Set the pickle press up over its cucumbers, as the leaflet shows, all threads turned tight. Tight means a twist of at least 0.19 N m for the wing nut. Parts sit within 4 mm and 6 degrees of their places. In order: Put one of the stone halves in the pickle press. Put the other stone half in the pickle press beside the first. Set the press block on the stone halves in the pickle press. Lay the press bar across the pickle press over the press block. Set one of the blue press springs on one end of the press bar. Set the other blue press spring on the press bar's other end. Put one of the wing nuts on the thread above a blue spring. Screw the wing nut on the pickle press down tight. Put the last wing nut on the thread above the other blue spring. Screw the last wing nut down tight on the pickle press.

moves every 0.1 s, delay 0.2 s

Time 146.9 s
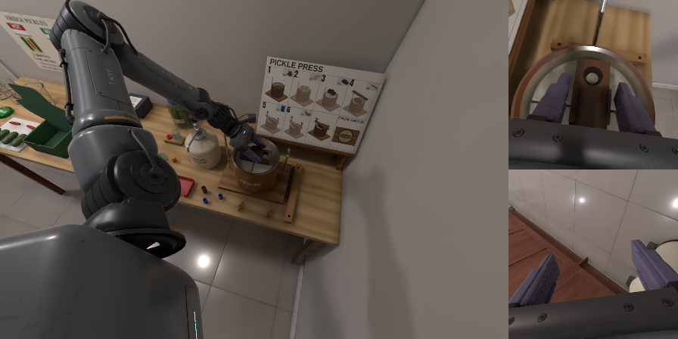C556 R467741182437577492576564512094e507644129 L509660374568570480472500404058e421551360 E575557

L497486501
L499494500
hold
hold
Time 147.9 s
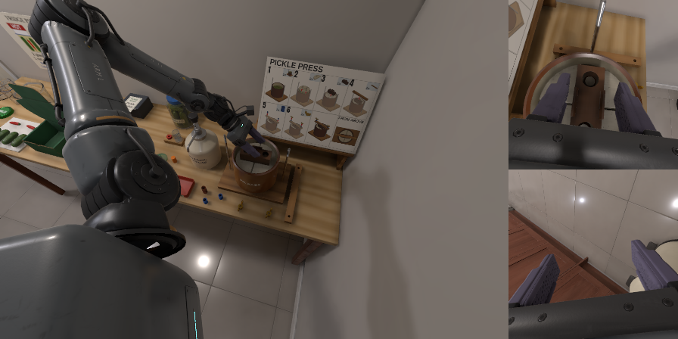C556 R467740182437577492576564512094e507644128 L508653374568570480472500404058e418546357 E575557

R500489500e500488500 Le505496505
R500486500e500486500 Le506495506
R500484500e500484500 Le507494506
R500483500e500482500 Le507494507
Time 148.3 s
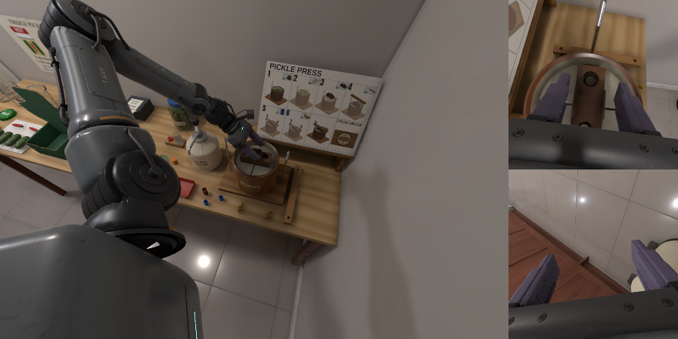C558 R456741181436577495576564509094e493644125 L505658371567570477468500405058e416549359 E575557

R500482500e500481500 Le508493507
R500480500e500480500 Le509493507
R500479500e500480500 Le509493507
R500479500e500480500 Le509494506
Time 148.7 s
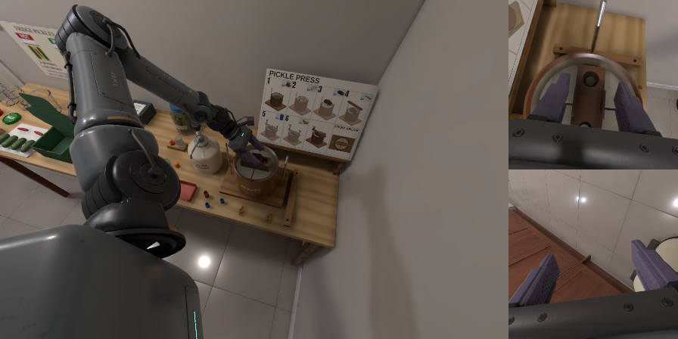C557 R463737176436577494576564511094e501640122 L507662367568570479470500405058e421550357 E575557

R500479500e500480500 Le509494506
R500479500e500480500 Le510494506
R500480500e500480500 Le510494505
R500480500e500480500 L500500500e510494505
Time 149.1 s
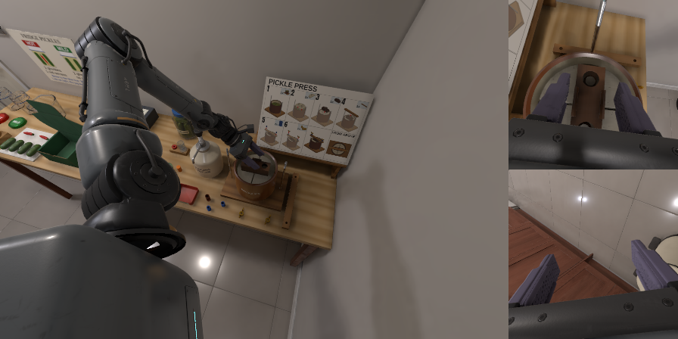C558 R464740181436577493576564512094e504644127 L506675372568570479471500404058e425560363 E575557

R500481500e500480500 Le510495504
R500482500e500481501 Le510495504
R500484500e500482501 Le510495504
R500486500e500484501 Le509496503
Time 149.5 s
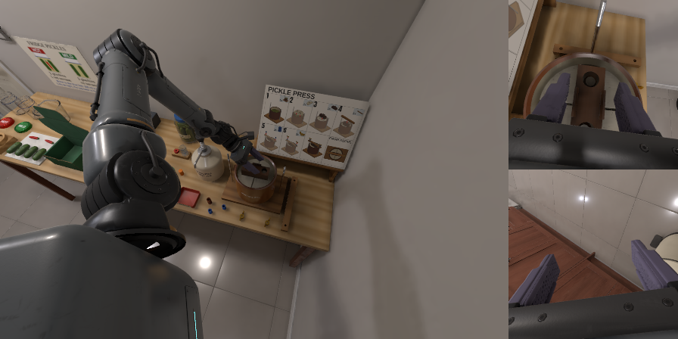C557 R461739181436577494576564511094e499643126 L505683372568570479470500405058e428565366 E575557

R500488500e500487500 Le507497502
R500490500e500490500 L500499500e505497501
R500492500e500493500 Le503498501
R500494500e500495500
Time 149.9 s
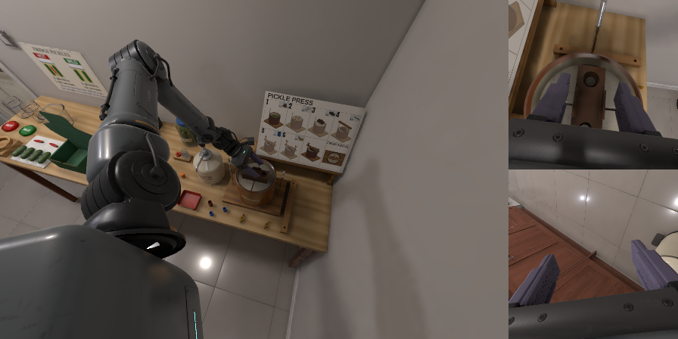C558 R466745180436577493576564512094e505648126 L508695372568570480471500404058e434576366 E575557

hold
hold
hold
hold
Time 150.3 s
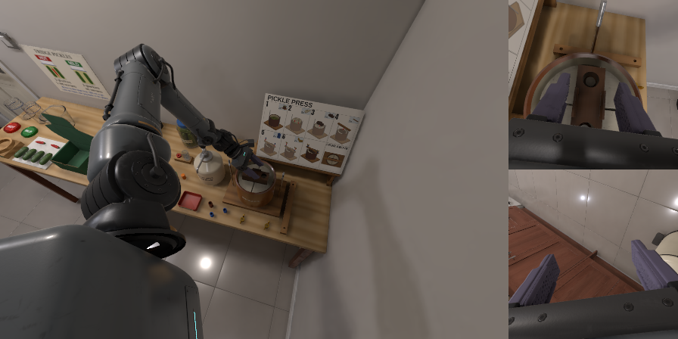C557 R460743179436577493576564511094e498645125 L503695370568570479470500404058e431575365 E575557

L500498499
L502491492500496500500
L505483485500491501500
L513478478500485502500
L524477473500480502500
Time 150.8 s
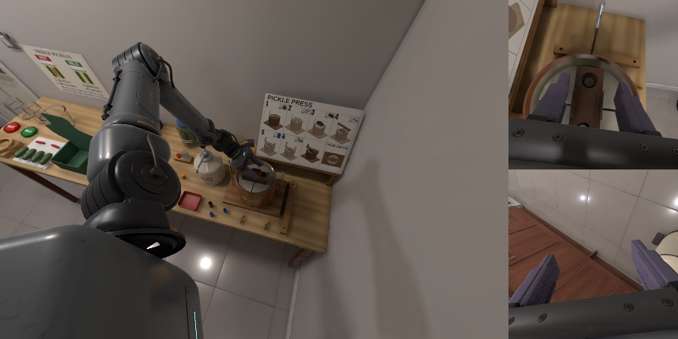C557 R460742179436577493576564511094e498645125 L504693369568570481473500404058e430573365 E575557

L532481470500474502500
L536486471500470503481
L536493472499469503500
L534499473499469503500
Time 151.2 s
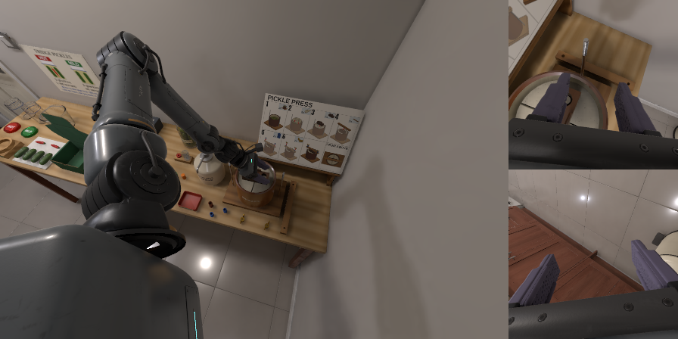C557 R460742179436577493576564511094e498645125 L513684358569573502503500400058e427569364 E575557

L530507475499469504500
L527513478499470504500
L524521485499471502500
L519531493499472502500e545555486
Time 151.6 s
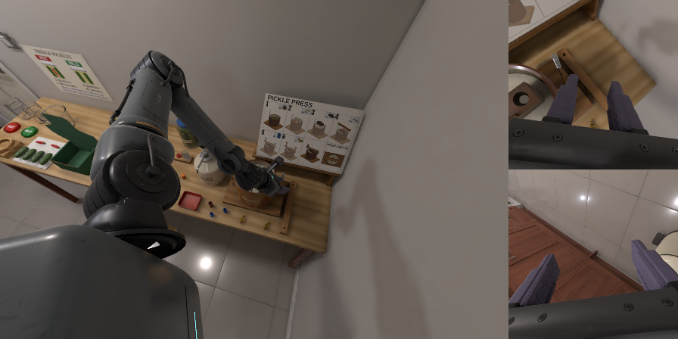C557 R460742179436577493576564511094e498645125 L528684345557577530548499412039e440582367 E575557

L515540501499472502500e535563476
L509549510498470502500e528561470
L507553518497472502500
L505553524498477502500
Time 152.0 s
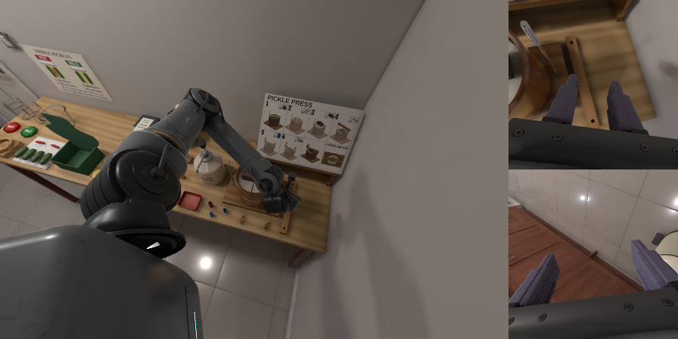C557 R460742179436577493576564511094e498645125 L537696341537579549580499440039e460605361 E575557

L505550525499485501500
L506545524499493500500
L507536521
L505527516
